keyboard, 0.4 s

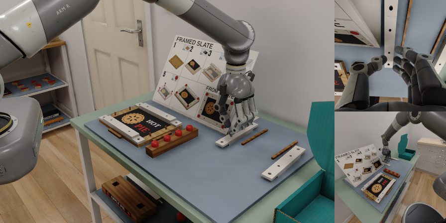R 194 485 899, 0 100 -1, 67 0 -74, 16, tips 0 -21 176, 30 19 178, 0 19 178, -30 19 178. Base. Camera 563, -2 43 90, 100 4 0

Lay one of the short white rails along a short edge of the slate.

> d1 f9
